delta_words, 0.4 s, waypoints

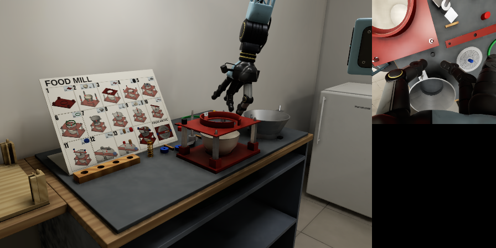R 190 251 1034, -18 98 -2, -39 -6 92, 31, tips 0 -28 176, 30 122 159, 0 26 178, -30 123 159. Base. Camera 393, 0 29 96, 100 0 0

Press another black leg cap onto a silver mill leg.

R left 3 down 53 away 25 tipaway 2 cw 4 tipright 5 open 1t500500500i500502498m500500500r500502498 B500500500
